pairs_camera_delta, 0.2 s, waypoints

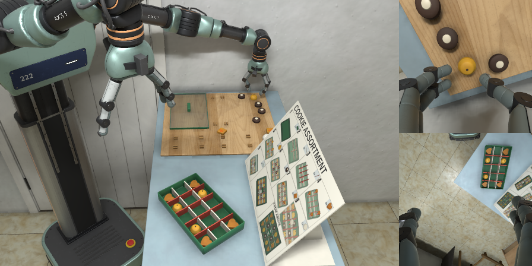R -121 -40 679, 0 78 63, 75 -42 51, 126, tips 0 -75 146, 12 74 147, -12 74 147. L 250 -194 1573, 0 78 62, -93 -23 30, 40, tips 0 29 145, 12 -28 147, -12 -28 146. Base. Camera 1741, 0 -78 -63

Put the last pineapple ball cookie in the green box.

R: position x=+0 y=+0 z=-1 index index_x=+0 index_y=+0 index_z=+0 middle middle_x=+0 middle_y=+0 middle_z=+0 | L: position x=+0 y=+1 z=+2 rotation rx=+0.4 ry=+0.1 rz=+0.0 grip=-1 thumb thumb_x=+0 thumb_y=+0 thumb_z=+0 index index_x=+0 index_y=+1 index_z=+0 middle middle_x=+0 middle_y=+0 middle_z=+0 | base forward=+0 left=+0 turn_left=+0.0
